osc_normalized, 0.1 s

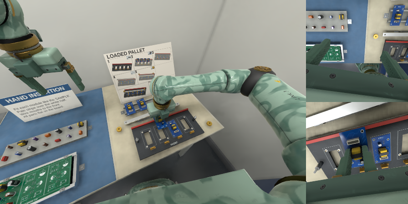R 402 -92 83, 2 0 -100, 18 -98 0, 23. L 456 243 288, 0 0 -100, 0 -100 0, 110. Base. Head -10 50. Camera 153 -13 522, 63 -11 -77, -17 -98 0

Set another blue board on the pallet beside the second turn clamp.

[-0.083, 0.000, -0.064, 0.000, 0.000, 0.000, 1.00, 0.000, 0.000, 0.000, 0.000, 0.000, 0.000, -1.00, 0.000, 0.000, 0.000, 0.000, 0.000]
